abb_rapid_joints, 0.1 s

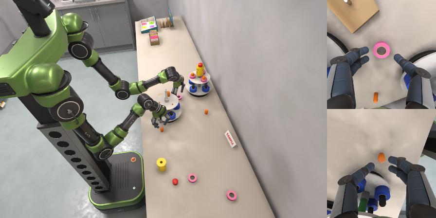R joints -32 0 120 -17 -83 -157, 450 -29 75, -1 -1 -100, -100 -10 1, 30, tips 0 -24 145, 12 23 147, -12 23 146. L joints -1 17 93 -26 -80 -140, 616 258 49, 0 -1 -100, 75 66 0, 56, tips 0 37 145, 12 -36 147, -12 -36 147. Torso joints 646. Base. Camera 439 -803 1044, 3 68 -73, 99 -13 -7
T_ROB_R: MoveAbsJ [-31.9,-0.2,120.0,-16.7,-83.5,-157.4], vmax, fine, tool0;
T_ROB_R: g_MoveTo 30.5;
T_ROB_R: Set_thumb [0.0,-24.5,145.2];
T_ROB_R: Set_index [11.5,23.2,146.9];
T_ROB_R: Set_middle [-11.5,22.9,146.2];
T_ROB_L: MoveAbsJ [-1.0,17.1,93.2,-25.8,-79.6,-139.8], vmax, fine, tool0;
T_ROB_L: g_MoveTo 56.2;
T_ROB_L: Set_thumb [0.0,37.2,145.4];
T_ROB_L: Set_index [11.5,-36.2,146.7];
T_ROB_L: Set_middle [-11.5,-36.0,146.9];
Set_torso [645.6];
Set_base [0.0,0.0,0.0];

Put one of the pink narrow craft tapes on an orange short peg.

T_ROB_R: MoveAbsJ [-31.9,-0.7,119.4,-16.8,-82.3,-157.0], vmax, fine, tool0;
T_ROB_R: g_MoveTo 30.3;
T_ROB_R: Set_thumb [0.0,-24.5,145.1];
T_ROB_R: Set_index [11.5,23.1,147.0];
T_ROB_R: Set_middle [-11.5,22.4,146.1];
T_ROB_L: g_MoveTo 56.6;
T_ROB_L: Set_thumb [0.0,36.9,145.5];
T_ROB_L: Set_index [11.5,-36.0,146.8];
T_ROB_L: Set_middle [-11.5,-35.8,146.9];
Set_base [-0.1,-0.1,0.0];
